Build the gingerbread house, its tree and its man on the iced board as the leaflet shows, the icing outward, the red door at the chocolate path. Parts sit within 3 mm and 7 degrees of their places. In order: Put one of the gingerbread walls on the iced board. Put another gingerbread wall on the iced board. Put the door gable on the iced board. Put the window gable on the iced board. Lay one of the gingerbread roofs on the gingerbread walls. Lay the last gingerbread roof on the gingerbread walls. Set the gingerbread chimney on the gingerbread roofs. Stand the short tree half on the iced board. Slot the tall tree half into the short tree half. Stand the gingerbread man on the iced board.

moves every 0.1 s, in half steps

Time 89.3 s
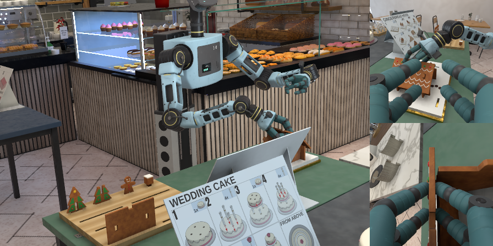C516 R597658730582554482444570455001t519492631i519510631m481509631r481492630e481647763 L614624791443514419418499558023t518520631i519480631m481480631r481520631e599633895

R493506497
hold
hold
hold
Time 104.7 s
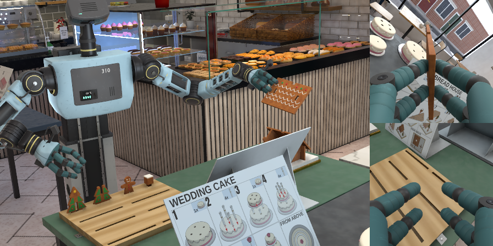C516 R412636609585553497497500400024t519480631i519520631m481520631r481480631e312627663 L575599699542510410439430463001t518508631i519491631m481491630r481508630e503623791

B446494563
B455495553
B468497537
B485499518
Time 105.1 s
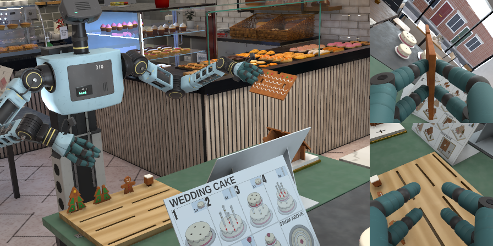C516 R419636627584553508510500401024t519480631i519520631m481520631r481480631e315627666 L569598738554510416444430456001t518508631i519491631m481491630r481508630e484623822

hold
hold
hold
hold
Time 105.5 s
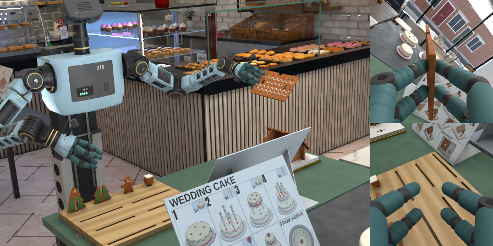C516 R421637625584553509510500401024t519480631i519520631m481520631r481480631e315627666 L571599736554511417445430455001t518508631i519491631m481491630r481508630e483623823

hold
hold
hold
hold
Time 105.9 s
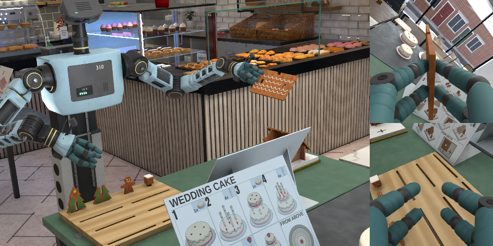C516 R420637626584553509510500401024t519480631i519520631m481520631r481480631e315627666 L570599737554510417445430455001t518508631i519491631m481491630r481508630e483623824

hold
hold
hold
hold
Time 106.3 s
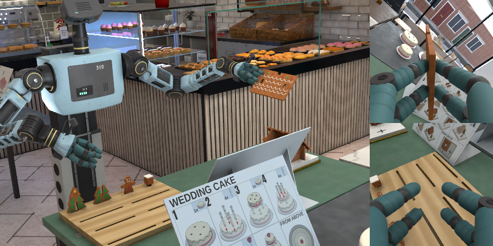C516 R420637626584553509510500401024t519480631i519520631m481520631r481480631e315627666 L570599737554510417445430455001t518508631i519491631m481491630r481508630e482623824

hold
L488522500493502497500t500483491m500523487
L478550500489506496500
L476584500489506496500
L480608501491506495500
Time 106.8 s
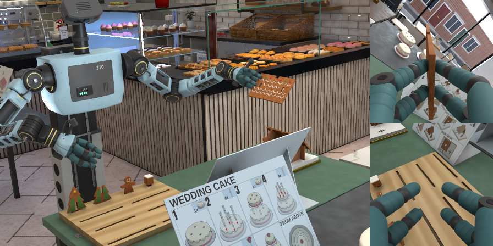C516 R420637626584553509510500401024t519480631i519520631m481520631r481480631e315627666 L568605737553506415443429459001t518508631i519491631m481491630r481508630e479628822

L488622500
L492628499
L494628499
L494628499
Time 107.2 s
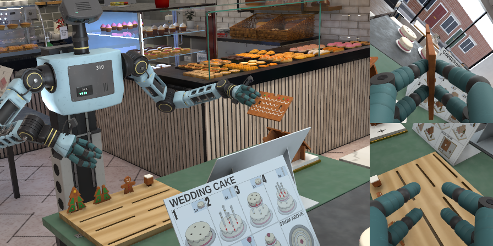C516 R420637626584553509510500401024t519480631i519520631m481520631r481480631e315627666 L567624737552504414441429461001t518508631i519491631m481491630r481508630e471638816

L494628501498500500500
L496628501
L498622502
L505614505
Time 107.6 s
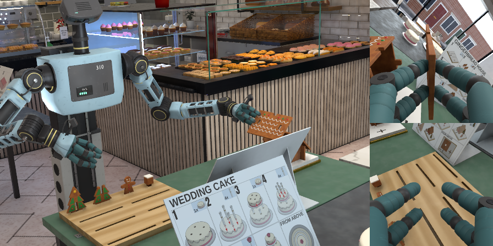C516 R420637626584553509510500401024t519480631i519520631m481520631r481480631e315627666 L567644737552503414441428462001t518508631i519491631m481491630r481508630e465645808

L512594512
L517572517500502500500
L515544516
hold
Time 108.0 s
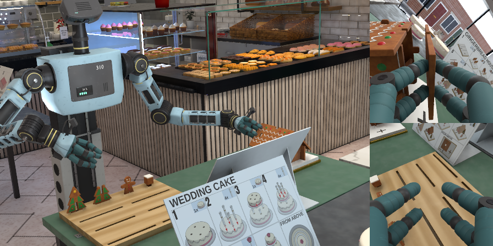C516 R420637626584553509510500401024t519480631i519520631m481520631r481480631e315627666 L569657739551503414441428463001t518508631i519491631m481491630r481508630e466647802

hold
hold
hold
hold
L500500502
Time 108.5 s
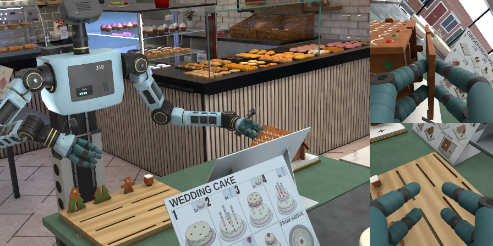C516 R420637626584553509510500401024t519480631i519520631m481520631r481480631e315627666 L569658739551503414441428462001t518508631i519491631m481491630r481508630e467647801

L505502503500498498500
L507504507
L509506507
L508508509
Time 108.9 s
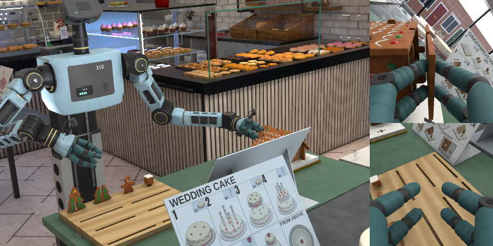C516 R420637626584553509510500401024t519480631i519520631m481520631r481480631e315627666 L571659740552503414441429462001t518508631i519491631m481491630r481508630e467647801

L507508507
L505508507
L505508507
L505508507
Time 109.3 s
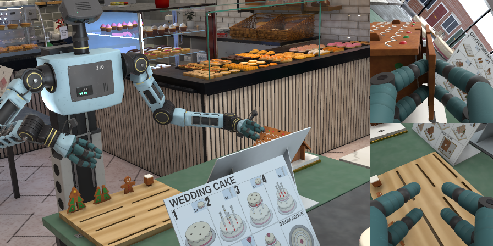C516 R420637626584553509510500401024t519480631i519520631m481520631r481480631e315627666 L572660741552503414441429462001t518508631i519491631m481491630r481508630e469647800

L505508507
L505508505
L503506504
hold
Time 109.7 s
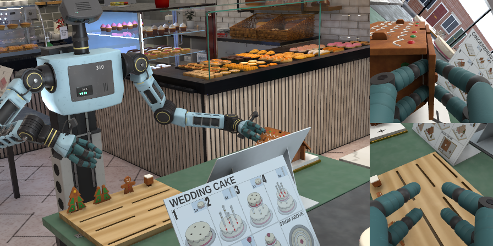C516 R420637626584553509510500401024t519480631i519520631m481520631r481480631e315627666 L573662741552503414441429462001t518508631i519491631m481491630r481508630e470646799

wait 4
Lt500491496i500515493m500513494r500486493
Lt500499500i500501500m500501500r500499500
Lt500502500i500498500m500498500r500502500
Lt500504500i500496500m500496500r500504500
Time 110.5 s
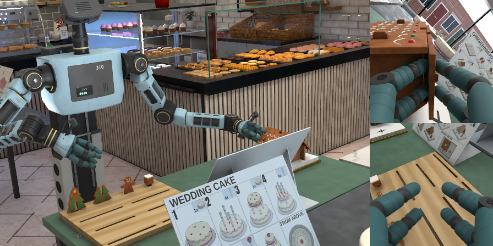C516 R420637626584553509510500401024t519480631i519520631m481520631r481480631e315627666 L573662742552503414441429462004t518510632i519490632m481490631r481510631e470646799

Lt500508499i500492499m500492499r500508499
Lt500508499m500491500r500508500
Lt500505500i500495500m500495501r500505501
Li500498500r500502501
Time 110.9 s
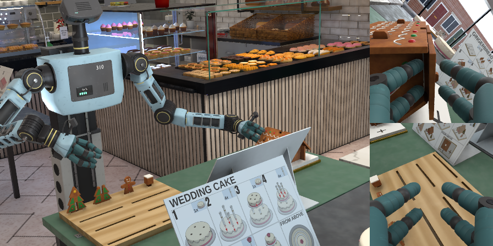C516 R420637626584553509510500401024t519480631i519520631m481520631r481480631e315627666 L573662741552503414441429462019t518518631i519483631m481482631r481518631e470646799

L492498512t500502500i500497500m500498500r500502500
L478496534m500498500r500502500
L454492538506502501500t500510500i500490500m500490500r500510500
L425488521514506500500t500511500i500489500m500489500r500511500e438502564
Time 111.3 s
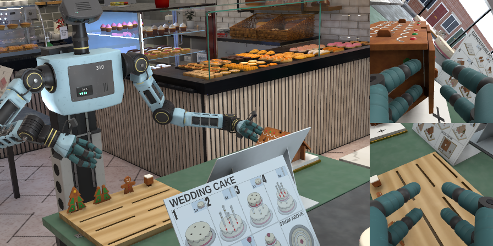C516 R420637626584553509510500401024t519480631i519520631m481520631r481480631e315627666 L571662745552503414441429461026t518521631i519479631m481479631r481521631e467647802

L400486485524512498500
L384484449530516497500
L378484426534518496500
L373484412537520494500
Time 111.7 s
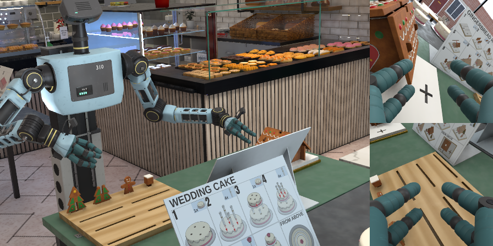C516 R420637626584553509510500401024t519480631i519520631m481520631r481480631e315627666 L555660740546516413438436455044t518530631i519470631m481470631r481530631e457646813

L372484408537522492500
L372484408537522490500
L372484406536522488500
L372484406536522488500
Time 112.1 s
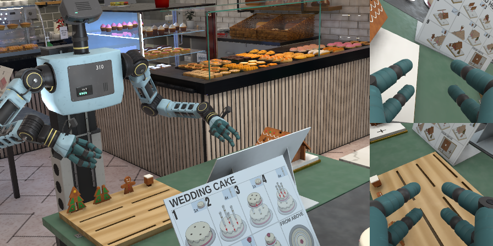C516 R420637626584553509510500401024t519480631i519520631m481520631r481480631e315627666 L535658726538532413430448450044t518530631i519470631m481470631r481530631e455641822

L372484406536522486500
L374484406536522484500
L376484408535520482500
L376484408533520482500
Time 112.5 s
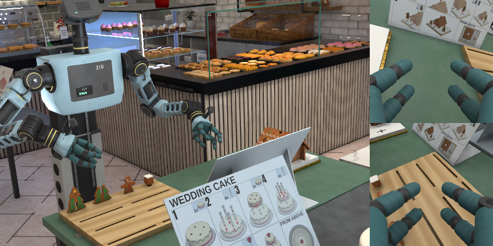C516 R420637626584553509510500401024t519480631i519520631m481520631r481480631e315627666 L516657711531546417421464450044t518530631i519470631m481470631r481530631e454644818

L377482410533520480500
L377484410533520480500
L379484409531520478500
L379484411530520476500e511530399
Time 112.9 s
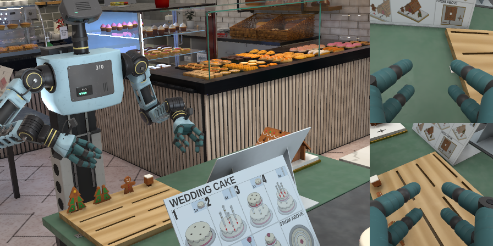C516 R420637626584553509510500401024t519480631i519520631m481520631r481480631e315627666 L497655696529557423413481454044t518530631i519470631m481470631r481530631e454650805

L386484418526518477500e509524399
L403484430523516480500e507516410
L428488448516512485500e502510429
L456492469
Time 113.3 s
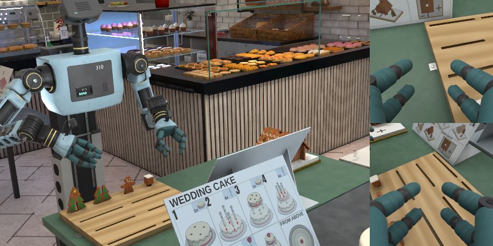C516 R420637625584553509510500401024t519480631i519520631m481520631r481480631e315627666 L481653684529564429408498460044t518530631i519470631m481470631r481530631e455653791

hold
hold
L498498502500502500500
hold
hold
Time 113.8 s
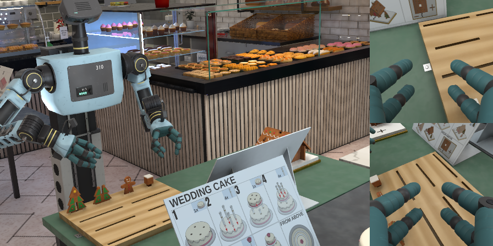C516 R420637626584553509510500401024t519480631i519520631m481520631r481480631e315627666 L478653682529565430408500462044t518530631i519470631m481470631r481530631e455653789

B500498502
B498489508
B497477518
B495463528
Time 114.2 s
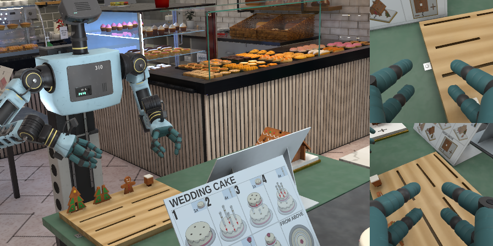C516 R421637625584553510512500401024t519480631i519520631m481520631r481480631e313627662 L477653683530565430408499460044t518530631i519470631m481470631r481530631e450653788

B494453536
B493445542
B493441546
B493440547
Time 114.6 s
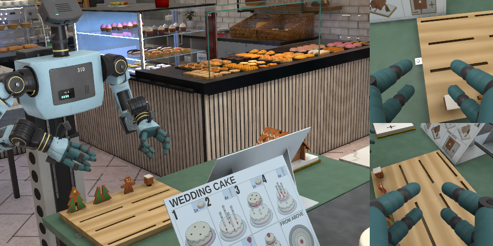C516 R416637618582553520524500403024t519480631i519520631m481520631r481480631e307627643 L466653682538565434414500450044t518530631i519470631m481470631r481530631e429653784

B494443544
B494449539
B495458533
B496469525
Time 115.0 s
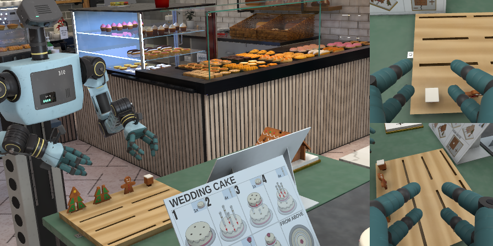C516 R414637610580553530535500406024t519480631i519520631m481520631r481480631e303627624 L456653680546565439420500440044t518530631i519470631m481470631r481530631e408653777

B498482514
hold
hold
hold
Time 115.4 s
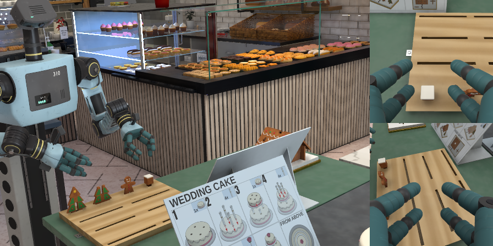C516 R415637609579553531537500407024t519480631i519520631m481520631r481480631e303627619 L455653680547565440422500438044t518530631i519470631m481470631r481530631e403653776

hold
hold
hold
hold
